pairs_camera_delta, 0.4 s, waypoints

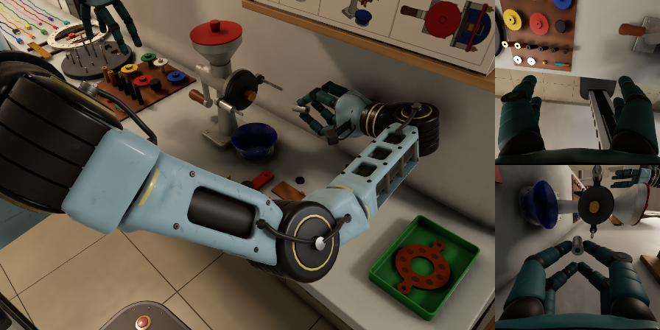R 126 -119 779, -65 -28 70, -24 -81 -54, 10, tips 19 -13 131, 19 14 131, -19 6 130, -19 -6 130. L -302 -286 876, 8 72 69, 76 40 -51, 112, tips 19 66 131, 19 -66 131, -19 -66 131, -19 66 131. Base. Camera 595, -8 -72 -69

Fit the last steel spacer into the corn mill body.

R: position x=-15 y=-27 z=+11 rotation rx=+9.3 ry=-6.3 rz=+6.0 grip=-10 thumb thumb_x=+0 thumb_y=+7 thumb_z=-3 index index_x=+0 index_y=-12 index_z=-5 middle middle_x=+0 middle_y=-10 middle_z=-5 ring ring_x=+0 ring_y=+9 ring_z=-4 | L: position x=+0 y=+0 z=+0 | base forward=+0 left=+0 turn_left=+0.0
